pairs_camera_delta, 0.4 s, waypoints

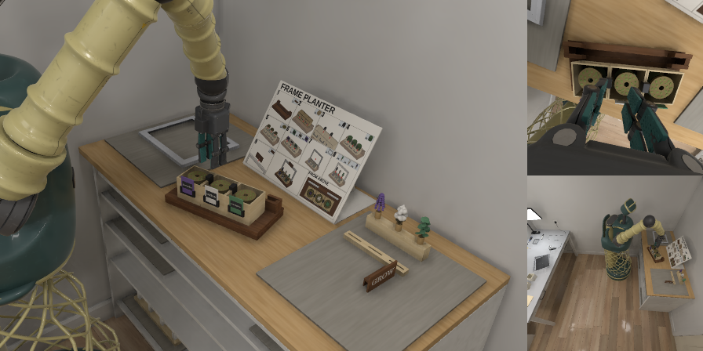R -141 -50 1473, -5 85 52, 74 38 -56, 36. Base. Camera 915, 4 -85 -53

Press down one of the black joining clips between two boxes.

position x=-12 y=+15 z=+26 rotation rx=+0.4 ry=-9.6 rz=-6.1 | base forward=+0 left=+0 turn_left=+0.0
